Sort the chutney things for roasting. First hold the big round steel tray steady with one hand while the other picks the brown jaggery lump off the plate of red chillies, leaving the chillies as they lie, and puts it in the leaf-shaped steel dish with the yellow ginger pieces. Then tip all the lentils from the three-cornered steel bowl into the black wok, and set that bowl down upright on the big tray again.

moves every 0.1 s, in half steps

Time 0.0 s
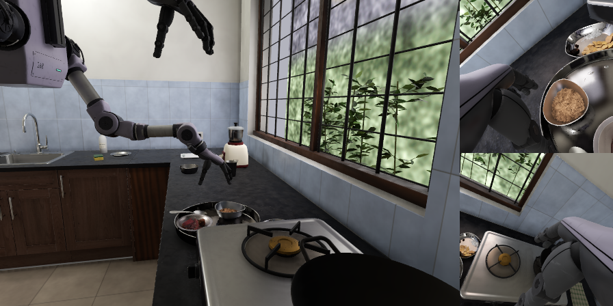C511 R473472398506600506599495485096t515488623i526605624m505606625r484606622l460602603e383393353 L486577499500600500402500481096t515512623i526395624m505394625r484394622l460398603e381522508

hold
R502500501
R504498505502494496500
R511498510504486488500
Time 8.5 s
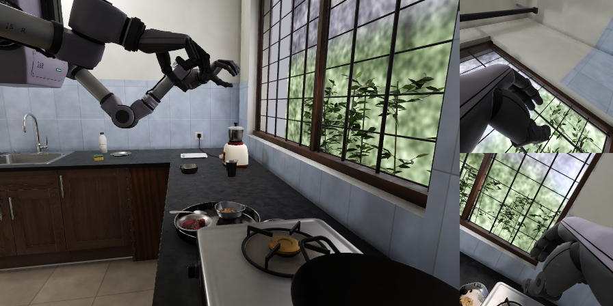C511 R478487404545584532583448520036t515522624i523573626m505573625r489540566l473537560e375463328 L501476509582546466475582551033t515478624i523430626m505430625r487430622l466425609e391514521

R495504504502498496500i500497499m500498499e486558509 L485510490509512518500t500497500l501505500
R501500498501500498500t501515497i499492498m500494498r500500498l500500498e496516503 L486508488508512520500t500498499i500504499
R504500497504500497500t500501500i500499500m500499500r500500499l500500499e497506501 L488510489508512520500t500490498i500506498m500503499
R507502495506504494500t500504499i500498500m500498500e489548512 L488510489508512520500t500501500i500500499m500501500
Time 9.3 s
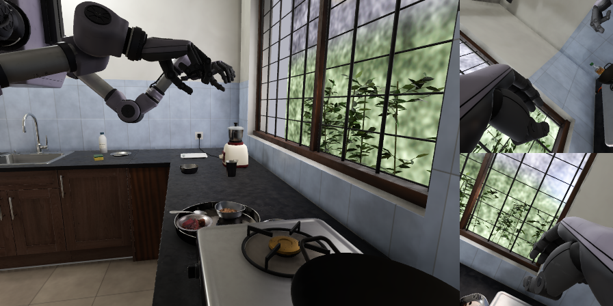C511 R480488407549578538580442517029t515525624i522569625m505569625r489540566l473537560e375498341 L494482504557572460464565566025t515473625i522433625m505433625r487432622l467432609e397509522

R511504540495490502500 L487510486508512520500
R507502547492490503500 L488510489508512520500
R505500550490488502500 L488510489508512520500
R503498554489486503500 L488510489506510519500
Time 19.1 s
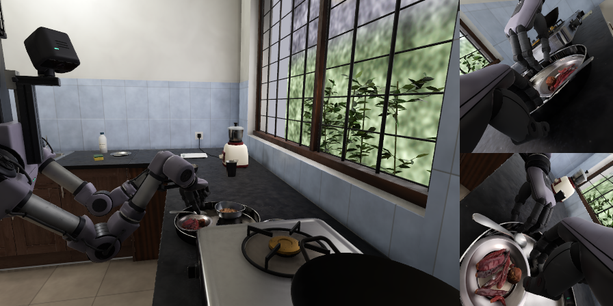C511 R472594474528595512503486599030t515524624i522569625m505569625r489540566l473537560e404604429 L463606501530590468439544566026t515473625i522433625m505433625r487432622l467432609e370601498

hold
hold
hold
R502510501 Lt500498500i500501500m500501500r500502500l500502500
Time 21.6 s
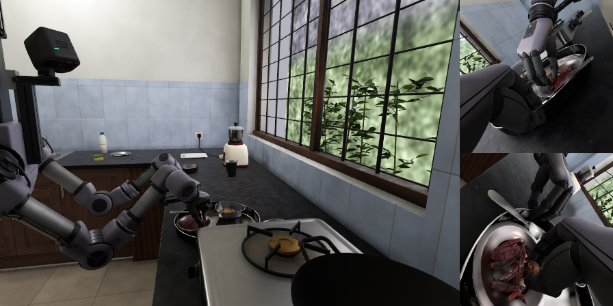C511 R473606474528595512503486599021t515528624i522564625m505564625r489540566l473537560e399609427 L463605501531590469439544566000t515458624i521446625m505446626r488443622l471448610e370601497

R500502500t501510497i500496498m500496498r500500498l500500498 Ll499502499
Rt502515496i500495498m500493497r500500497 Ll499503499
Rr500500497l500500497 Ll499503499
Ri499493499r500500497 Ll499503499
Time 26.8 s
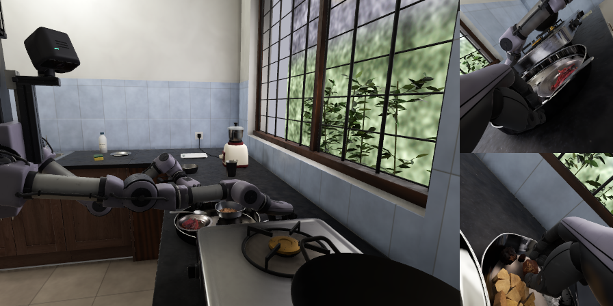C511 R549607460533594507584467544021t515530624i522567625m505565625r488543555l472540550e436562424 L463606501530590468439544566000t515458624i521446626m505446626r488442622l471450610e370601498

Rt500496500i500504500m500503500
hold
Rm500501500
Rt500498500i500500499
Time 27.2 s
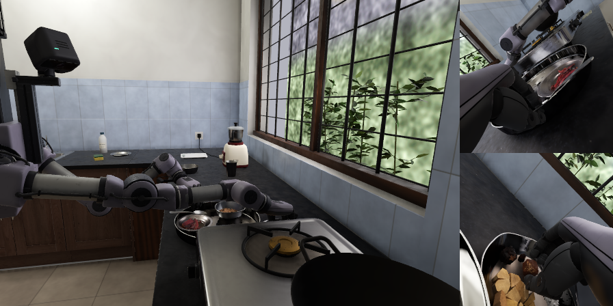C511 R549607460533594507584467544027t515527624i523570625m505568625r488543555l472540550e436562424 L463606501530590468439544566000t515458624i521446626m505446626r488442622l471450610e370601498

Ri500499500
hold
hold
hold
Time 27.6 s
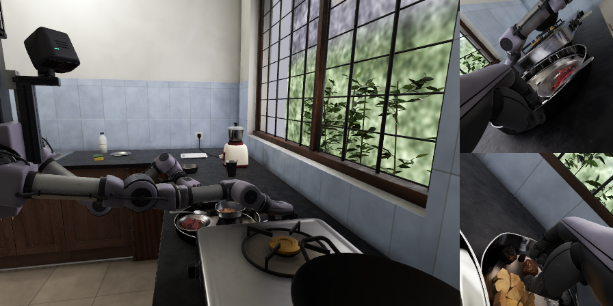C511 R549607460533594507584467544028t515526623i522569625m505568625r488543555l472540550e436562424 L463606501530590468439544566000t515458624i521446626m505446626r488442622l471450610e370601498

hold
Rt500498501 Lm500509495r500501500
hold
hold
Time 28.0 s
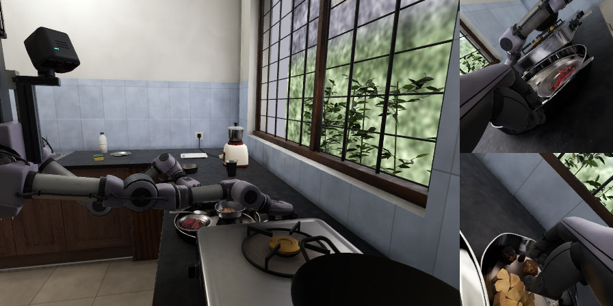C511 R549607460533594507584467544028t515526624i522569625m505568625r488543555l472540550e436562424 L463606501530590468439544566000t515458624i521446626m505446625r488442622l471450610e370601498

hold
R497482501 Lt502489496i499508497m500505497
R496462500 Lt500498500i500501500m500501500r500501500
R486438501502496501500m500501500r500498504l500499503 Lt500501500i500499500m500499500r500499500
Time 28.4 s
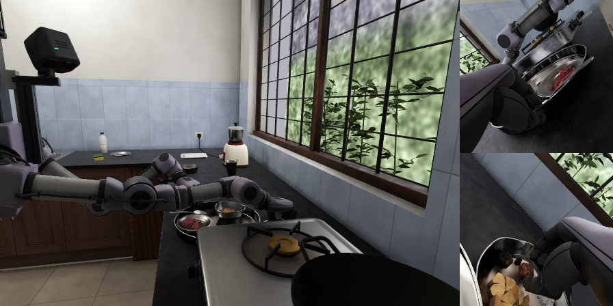C511 R549603460533594507584467544029t515524624i522569625m505568625r488543555l472540550e435565424 L462606501530590468439544566000t515458625i521445626m505445626r488442622l471450610e370601498

R474424507503492499500r500497506l500499504 Ll500499500
R450436514503484499500m500501500r500498508l500499504 Lt500501499i500500499m500499499r500499500l500498500
R425460522507476499500l500499505 Li500499500r500498500
R408476524510470498500r500500504l500499504 Lt500504500i500496500m500496500r500495500l499495500
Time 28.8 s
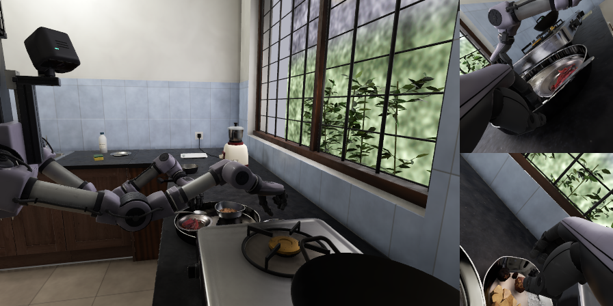C511 R538589463533593514578465552030t515524624i522569625m505569625r489540564l473539556e431579422 L463606501530590468439544566002t515460624i521444626m505443625r488440622l471449610e370601498

R405486527508466497500l500499504 Lt500509500i501492500m500493500r499493500l498492500
R401490529508464497500 L500488500t500511500i501491499m500491500r499491500l498489500
R401496529510464498500r500500501 L500470500t500511500i501490500m500490500r499491499l496483500
R404502528509466500500 L496448507500496500500i501494500m500494500l498489500
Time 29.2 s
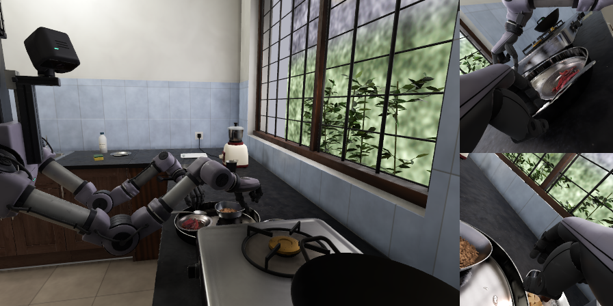C511 R516587470531591528561459567030t515524624i522569625m505569625r489540566l473538559e422594419 L462603502530590468439544566022t515471624i522434625m505434625r487430622l468436610e371600498

R405508529509466500500 L489430517501492503500t500504500r500498500l499494500
R405516529511466501500 L474428536503482504500r500501500
R411520528509468500500 L459440555503472504500r500503500
R431518520507476499500 L450450564503468504500
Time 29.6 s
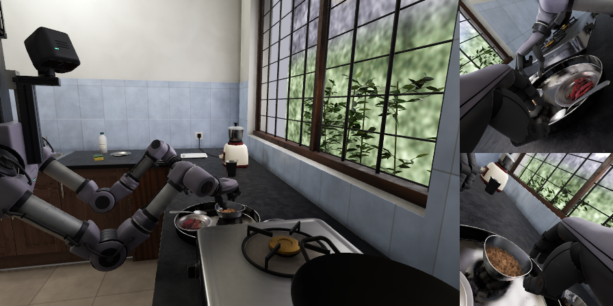C511 R496589476524589540544454577030t515524624i522569625m505569625r489540566l473538559e413604417 L457588509533591473430542557029t515475624i522431625m505431625r487429622l467430610e371599501

R451514515506482501500 L449450566502466505500
R477508508504490502500 L456454563502468505500
L459456560503470504500
L466464548503476504500
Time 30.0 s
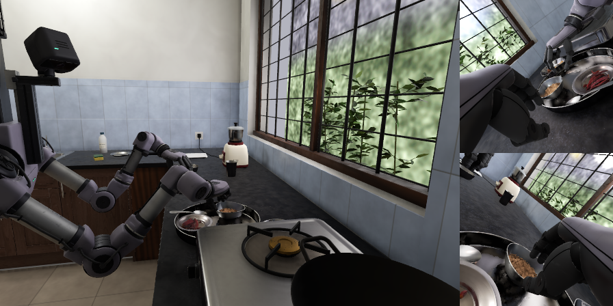C511 R489591478521587544537452579030t515524624i522569625m505569625r489540566l473538559e410607416 L447578524535592483416539539029t515475624i522431625m505431625r487431621l467430610e367601509

L478478529503486504500
R500500500 L489490517502492501500
hold
L500500500
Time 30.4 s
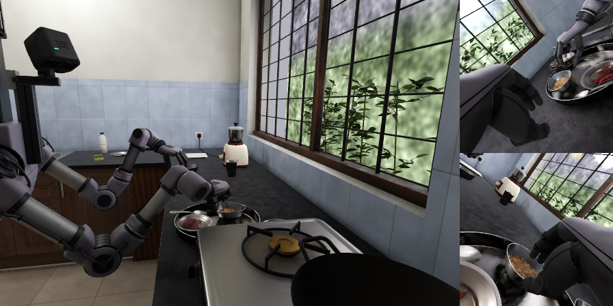C511 R489591478520588544537452579030t515524624i522569625m505569625r489540566l473538559e410607416 L444575528535593487413538533029t515475624i522431625m505431625r487431621l467430610e367600511

hold
Rt500501500i500498500m500499500
R502510501t501503500
R505522503500498500500t501509498i500496499m500496499r500500498l500500499
R508538506t500501500i500499500m500499500r500499500l500500501
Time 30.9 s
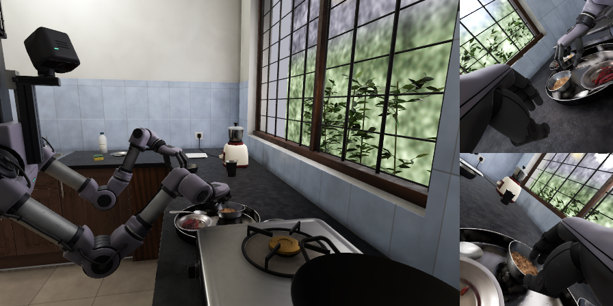C511 R490594478520588544537452579025t515528624i522567625m505568625r489540566l473538559e410607415 L444575528535593487413538533029t515475624i522431625m505431625r487431621l467430610e367600511

R510546512r500500501l500500501
R509542514r500500501l500500501
R509532514
R507526513l500500499
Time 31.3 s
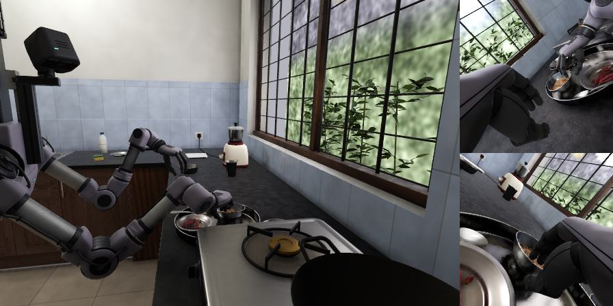C511 R492603482520588544537452580026t515527624i522567625m505567625r489540566l473538560e408608416 L444575528535593487413538533029t515475624i522431625m505431625r487431621l467430610e367600511

R504520509
R502512505
hold
hold
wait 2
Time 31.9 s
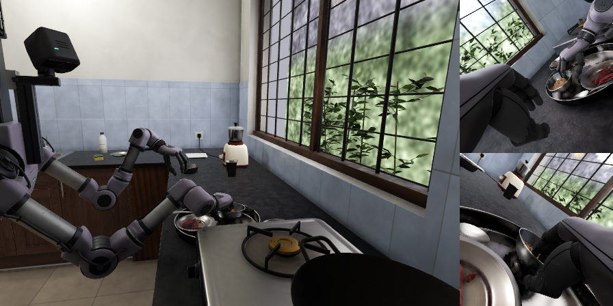C511 R492605483520588544537452579026t515526624i522567625m505567625r489540566l473538559e407608416 L444575528535593487413538533029t515475624i522431625m505431625r487431621l467430610e367600511

Rt500501500i500499500m500499500
Rt500505500i500495500m500496500
Ri499495500m500495500
Rt500505500i499494500m500495500
Rt500504500i499494500m500495500
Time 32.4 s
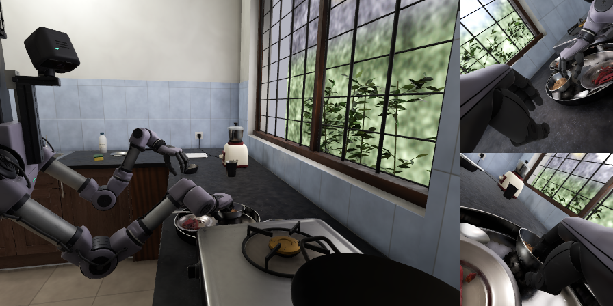C511 R492605483520588544537452579014t515532624i522561626m505562625r489540566l473538559e407608416 L444575528535593487413538533029t515475624i522431625m505431625r487431621l467430610e367600511

Rt500504500i499494500m500495500
Rt500504500i499494500m500495500
Rt500504500i499494500m500495500
Rt500505500i499494499m500495500
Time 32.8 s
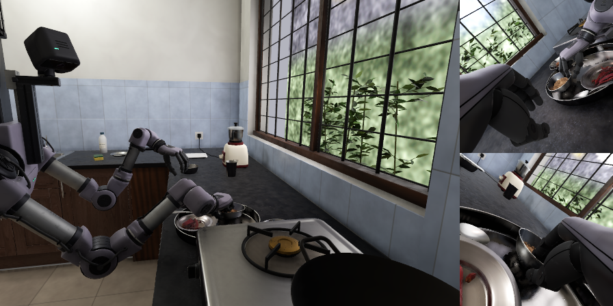C511 R492605483520588544537452579004t515536625i521555626m505555625r489540566l473538559e407608416 L444575528535593487413538533029t515475624i522431625m505431625r487431621l467430610e367600511

Rt500505500i500498499m500495500
Rt501505498i500495498m500499499
R500500500500498500500t502519492i499488495m500493495r500500498l500500498
Rt504531484i498480491m500487491r500500497
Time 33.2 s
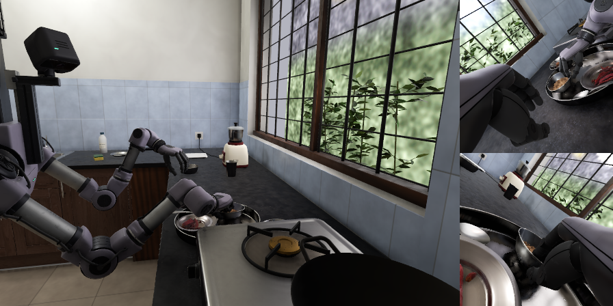C511 R492605483520588544536452580000t515539624i521554626m505553624r489540565l473538558e407608416 L444575528535593487413538533029t515475624i522431625m505431625r487431621l467430610e367600511

Rt504527488i499483493m500489494r500500497l500500497
Rr500500497
Rt504525488r500500497l500500498
Rt504526488i499483493m500489494r500500497l500500498
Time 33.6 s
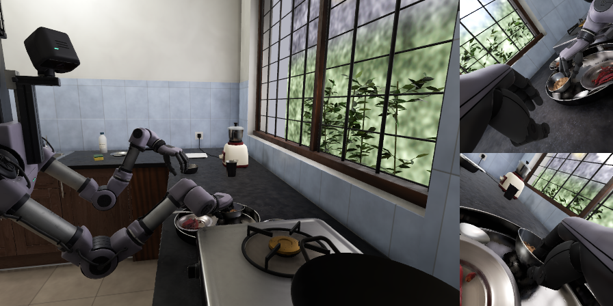C511 R492605483519588544536452580000t514539624i521553626m505553624r489540561l473538555e408608416 L444575528535593487413538533029t515475624i522431625m505431625r487431621l467430610e367600511

R500490500
R501476498r500501497l500501498
R505456496500502500500
R507440490501506498500i499482493m500488494r500501498l500501498
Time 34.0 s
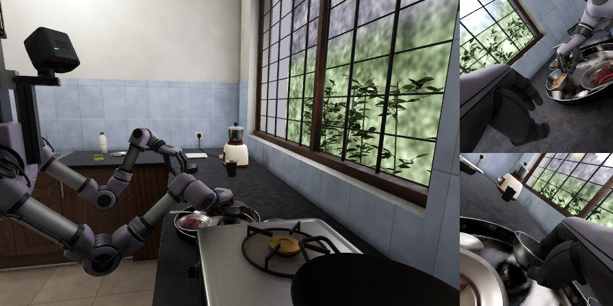C511 R493598482520588544537452579000t514539624i521553626m505553625r488541558l473538553e409607417 L443575528535593487413538533029t515475624i522431625m505431625r487431621l467430610e367600511

R510430481501512498500r500501498l500501498
R512432473500516500500t505530485i498480491m500486492
R511444474500516500500t505534483i498478490m500484491r500501499l500501499
R508464481500512500500t506537480i498477489m500482490r500501499l500501499
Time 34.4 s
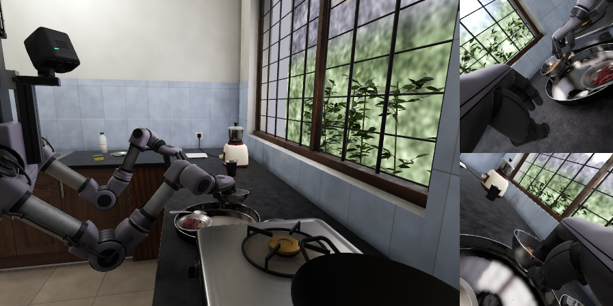C511 R496585476525587542545452575000t513539624i521552626m505553625r488542556l472540551e413604418 L444575528535593487413538533029t515475624i522431625m505431625r487431621l467430610e367600511

R503480490500508500500
Ri498477489
Rm500482489
hold
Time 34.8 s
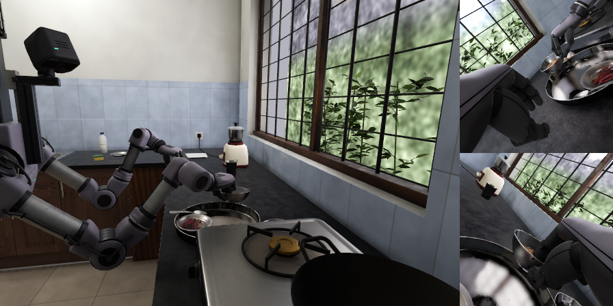C511 R496584476526588541547452574000t513539624i521552626m505552625r488543555l472540551e413603418 L444575528535593487413538533029t515475624i522431625m505431625r487431621l467430610e367600511

hold
hold
hold
hold
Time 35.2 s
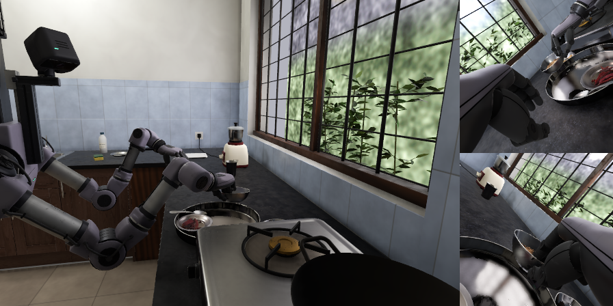C511 R496584476526588541547452574000t513539624i521552626m505552625r488543555l472540551e413603418 L444575528535593487413538533029t515475624i522431625m505431625r487431621l467430610e367600511

hold
hold
hold
R506488485501504498500
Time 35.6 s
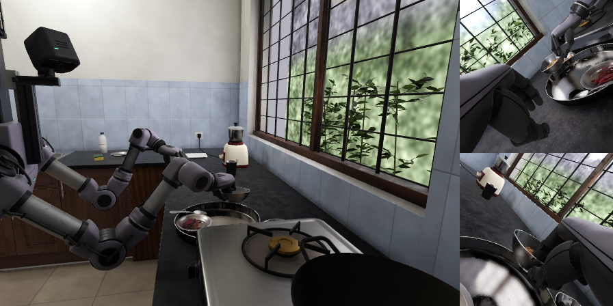C511 R496584476526588541547452574000t513539624i521552626m505552625r488543555l472540551e413603418 L444575528535593487413538533029t515475624i522431625m505431625r487431621l467430610e367600511

R512474468501510498500
R521456448501516498500
R527444433501520498500
R530438421501524498500
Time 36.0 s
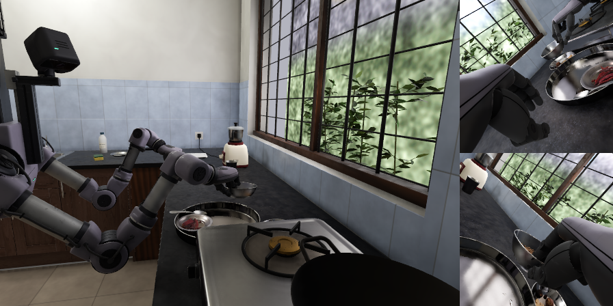C511 R501574463532587538556451567000t513539624i521552626m505552625r488543555l472540551e418601412 L444575528535593487413538533029t515475624i522431625m505431625r487431621l467430610e367600511

R530438417503528499500
R532440413503532499500
R534442414501532498500
R536448415501534498500
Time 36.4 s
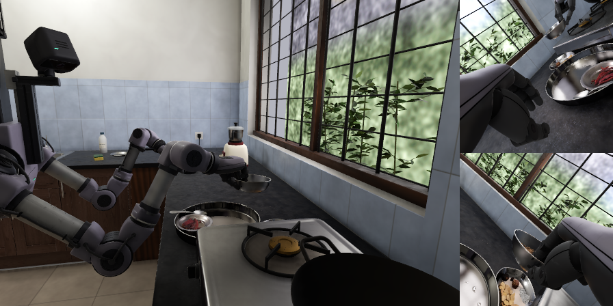C511 R508561443540586530570449551000t513539624i521552626m505552625r488543555l472540551e425596403 L444575528535593487413538533029t515475624i522431625m505431625r487431621l467430610e367600511

R539450414501536498500
R539456414501538498500
R539460414502538496500
R539464414502538496500
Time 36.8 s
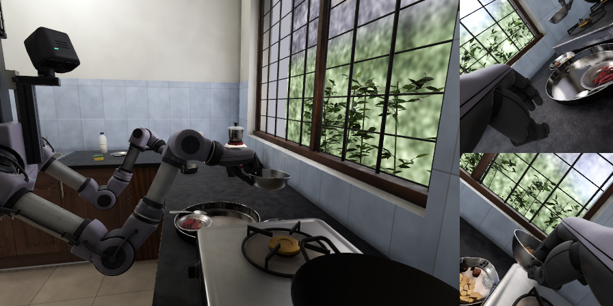C511 R517552424549585519580448529000t513539624i521552626m505552625r488543555l472540551e430591395 L444575528535593487413538533029t515475624i522431625m505431625r487431621l467430610e367600511

R537466413501538498500
R539472412501538498500
R540476411501540498500
R540480411501540498500
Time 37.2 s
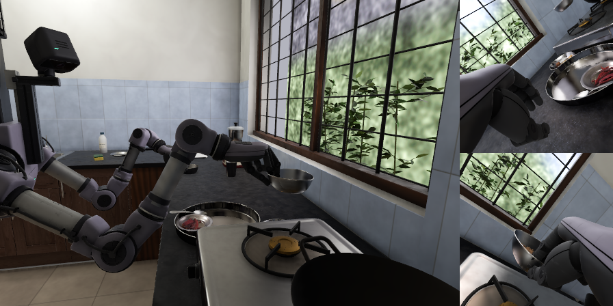C511 R526545404552585506585447503000t513539624i521552626m505552625r488543555l472540551e434585390 L444575528535593487413538533029t515475624i522431625m505431625r487431621l467430610e367600511

R541482409502540496500
R542486407500538496500
R543490405499538497500
R541494404503538499500
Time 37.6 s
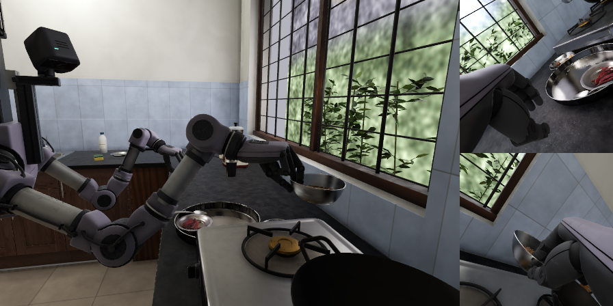C511 R534543385553584493582446481000t513539624i521552626m505552625r488543555l472540551e438578385 L444575528535593487413538533029t515475624i522431625m505431625r487431621l467430610e367600511

R539494405508536497500
R533492411517532498500
R525492423526524498500
R513492441530514498500
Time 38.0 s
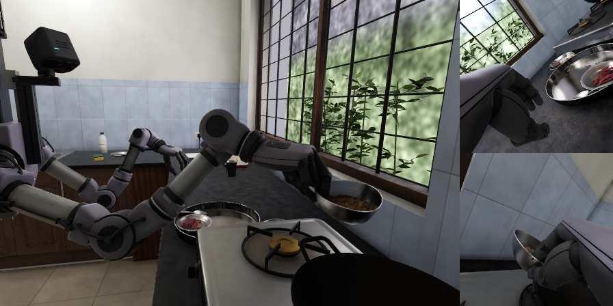C511 R542541364552585494574452453000t513539624i521552626m505552625r488543555l472540551e440570379 L444575528535593487413538533029t515475624i522431625m505431625r487431621l467430610e367600511

R505490457535506498500
R499490468536502496500
R497492467538500497500
R497494467538500497500
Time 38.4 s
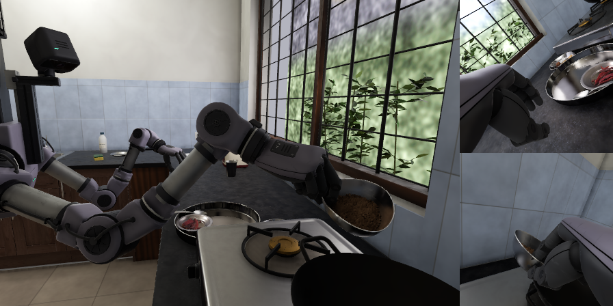C511 R541539357553583518573466441000t513539624i521552626m505552625r488543555l472540551e440566370 L444575528535593487413538533029t515475624i522431625m505431625r487431621l467430610e367600511

R498494465539500495500
R499496468538500497500
R497496467538500497500
R497498467538500497500
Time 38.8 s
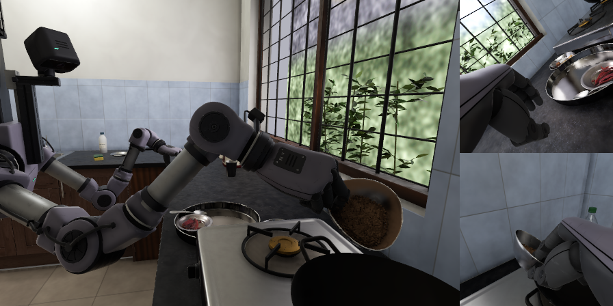C511 R541538351555573540572483433000t513539624i521552626m505552625r488543555l472540551e437564359 L444575528535593487413538533029t515475624i522431625m505431625r487431621l467430610e367600511

R496500464538500497500
R498502465536500496500
R497500467536500496500
R498498470536500496500
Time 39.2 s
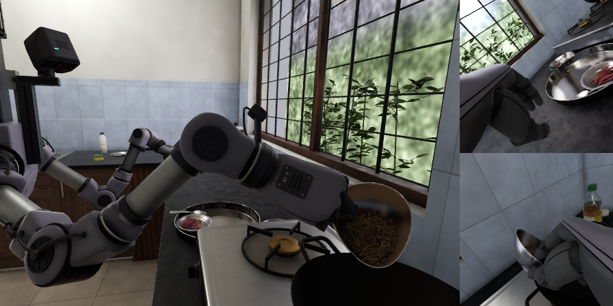C511 R541538344556558559572501431000t513539624i521552626m505552625r488543555l472540551e432562348 L444575528535593487413538533029t515475624i522431625m505431625r487431621l467430610e367600511

R498498470531500496500
R499500472529500497500
R498500474528500499500
R499500477528500499500
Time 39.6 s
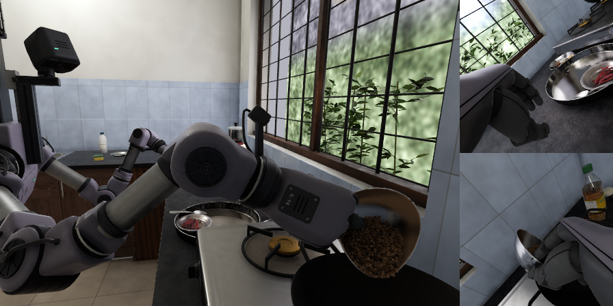C511 R540537339557542571572515433000t513539624i521552626m505551625r488543555l472540551e428560340 L444575528535593487413538533029t515475624i522431625m505431625r487431621l467430610e367600511

R498498478526500498500
R499500477526500498500
R499500477526500498500
R498500478524500497500
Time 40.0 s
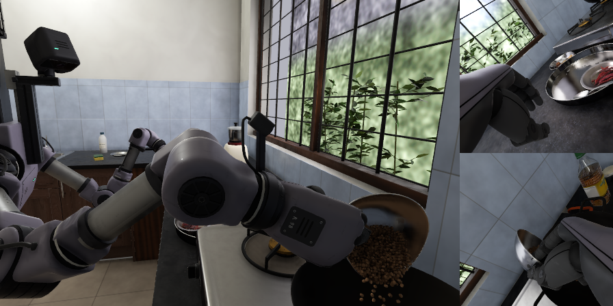C511 R540537334557526578573528437000t513539624i521552626m505551625r488543555l472540551e424558335 L444575528535593487413538533029t515475624i522431625m505431625r487431621l467430610e367600511

R498502478524502497500
R498504478526500498500
R498504478526500498500
R500504479526500498500
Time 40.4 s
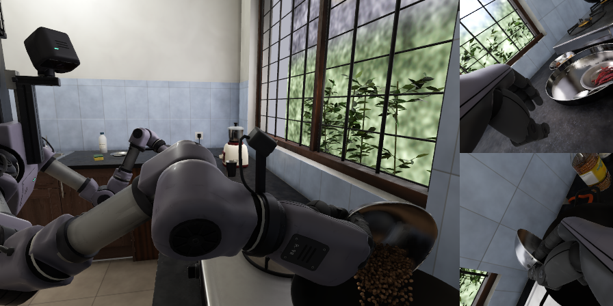C511 R540537331558512581573537442000t513539624i521552626m505551625r488543555l472540551e421557331 L444575528535593487413538533029t515475624i522431625m505431625r487431621l467430610e367600511

R500504478526500498500
R500506479526500498500
R498506478526500498500
R498506478526500498500
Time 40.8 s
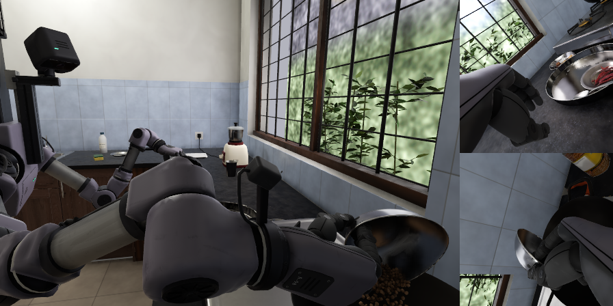C511 R539537325558492581574548452000t513539624i521552626m505551625r488543555l472540551e419555329 L444575528535593487413538533029t515475624i522431625m505431625r487431621l467430610e367600511

R499504481525500500500
R499506481525500500500
R499506481526500498500
R499506481526500498500
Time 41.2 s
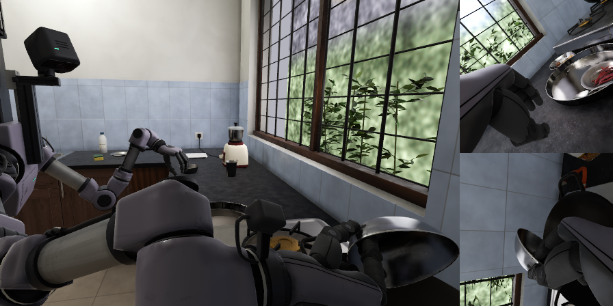C511 R539538321558476578574556462000t513539624i521552626m505551625r488543555l472540551e419554328 L444575528535593487413538533029t515475624i522431625m505431625r487431621l467430610e367600511

R499504481526500498500
R499504484522500498500
R499504488514500499500
hold
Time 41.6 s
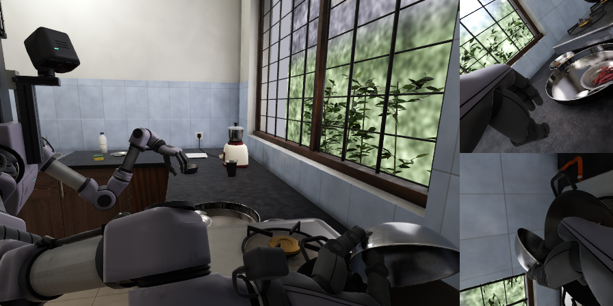C511 R539538318557464574575559471000t513539624i521552626m505551625r488543555l472540551e419554328 L444575528535593487413538533029t515475624i522431625m505431625r487431621l467430610e367600511

R500500500502500501500
hold
hold
R500498504494500499500
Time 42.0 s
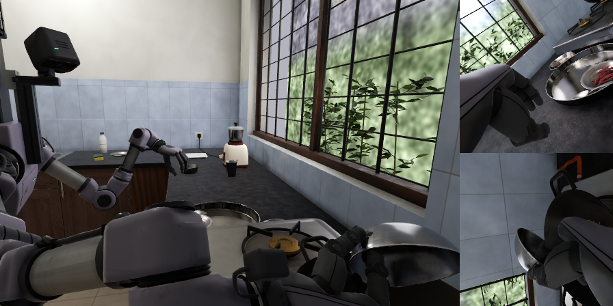C511 R539538318557464574575560471000t513539624i521552626m505551625r488543555l472540551e419554328 L444575528535593487413538533029t515475624i522431625m505431625r487431621l467430610e367600511

R502496510487498500500
R501492519478498500500
R504488527469498499500
R503488529464496499500
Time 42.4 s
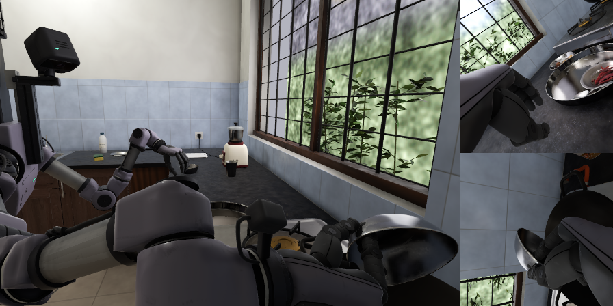C511 R539537323556480580575553461000t513539624i521552626m505551625r488543555l472540551e420554329 L444575528535593487413538533029t515475624i522431625m505431625r487431621l467430610e367600511

R504488531464496499500
R503486533464498499500
R503486533462496498500
R503486533462496498500
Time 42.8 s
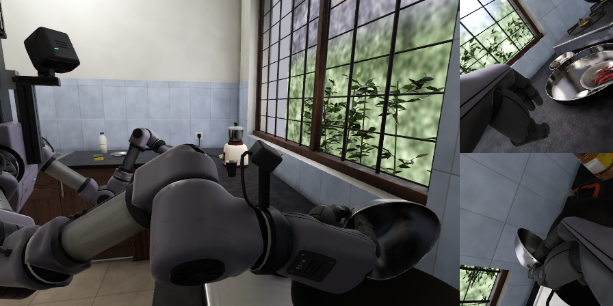C511 R539535330553503584577540450000t513539624i521552626m505551625r488543555l472540551e422555332 L444575528535593487413538533029t515475624i522431625m505431625r487431621l467430610e367600511

R503486533464496499500
R502488535464496499500
R502488535462496498500
R504488536462496498500
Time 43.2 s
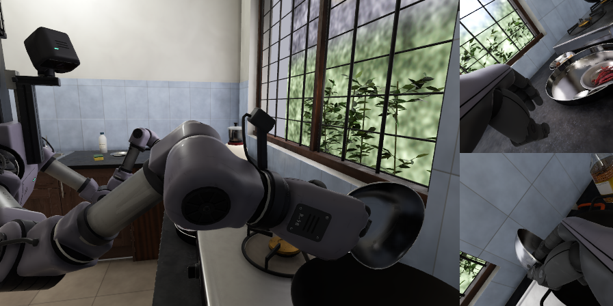C511 R540533337551526582579524443000t513539624i521552626m505551625r488543555l472540551e426556336 L444575528535593487413538533029t515475624i522431625m505431625r487431621l467430610e367600511

R504486536464496499500
R501490537464496499500
R497492539462496498500
R496494541462496498500
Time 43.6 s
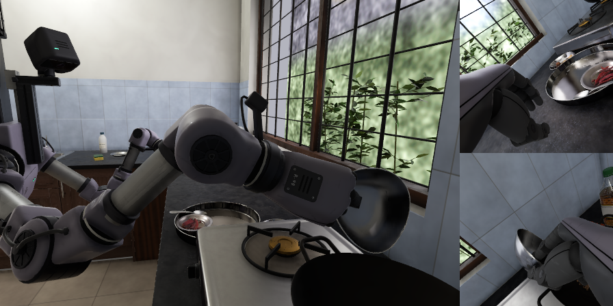C511 R540532345550548573580506441000t513539624i521552626m505551625r488543555l472540551e431557343 L444575528535593487413538533029t515475624i522431625m505431625r487431621l467430610e367600511

R494494542464494499500
R493496544464494499500
R490498545464494499500
R487502545464492499500
